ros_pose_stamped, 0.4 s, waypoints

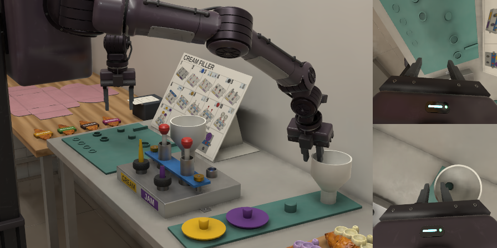R 700 -237 976, 37 22 -90, 51 -86 0, 28. L 385 345 1017, 0 0 -100, 91 -40 0, 66. Base. Camera -366 -1400 1613, 47 82 -33, 87 -50 -1
right_pose: {position: {x: 0.7003, y: -0.2374, z: 0.9761}, orientation: {x: -0.940, y: -0.258, z: -0.214, w: 0.058}}
right_gripper: {position: 0.0280}
left_pose: {position: {x: 0.3849, y: 0.3450, z: 1.0171}, orientation: {x: -0.838, y: -0.546, z: 0.001, w: 0.002}}
left_gripper: {position: 0.0661}
base: {forward: 0.0000, left: 0.0000, turn_left: 0.000}

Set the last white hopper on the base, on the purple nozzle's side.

right_pose: {position: {x: 0.7003, y: -0.2375, z: 0.9762}, orientation: {x: -0.940, y: -0.257, z: -0.215, w: 0.058}}
right_gripper: {position: 0.0000}
left_pose: {position: {x: 0.3848, y: 0.3450, z: 1.0171}, orientation: {x: -0.838, y: -0.546, z: 0.000, w: 0.002}}
